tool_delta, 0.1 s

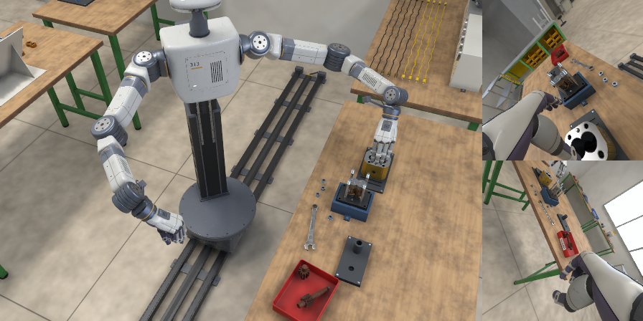R -247 1154 745, 4 97 -24, 100 -2 6, 14, tips 15 27 125, 15 68 126, 7 44 74, -10 41 66, -21 39 60. L 498 1205 1175, 4 100 -2, 41 1 91, 96, tips 15 10 124, 21 -104 125, 4 -104 125, -13 -104 122, -28 -103 103. Base. Camera 1372, -2 73 69, 100 3 0

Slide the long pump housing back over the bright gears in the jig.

R500500500500500500499t500500500i500500500m500500499r500500499l500500500 L496527530500504501500t500500500i500500500m500500500r500500500l500500500 B500500500
